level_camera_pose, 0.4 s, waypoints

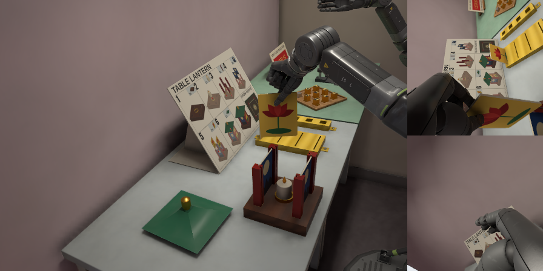R 475 233 1359, -62 -3 -78, -78 -3 62, 96, tips 15 -12 123, 21 106 124, 4 106 125, -13 107 122, -28 104 102. L 165 388 849, -42 90 11, -11 7 -99, 0, tips 15 -41 124, 17 -55 125, 7 -45 63, -10 -43 55, -22 -42 50. Base. Camera 725, -5 49 87, 100 9 0
R619558590438497422422497562096t500500500i500500500m500500500r500500500l500500500 L541597462458590511489507401000t500500500i500500500m500500500r500500500l500500500 B500500500

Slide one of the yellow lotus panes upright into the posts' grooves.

L538600441462589524462509408000t501489496i501511496r500501500l501500500
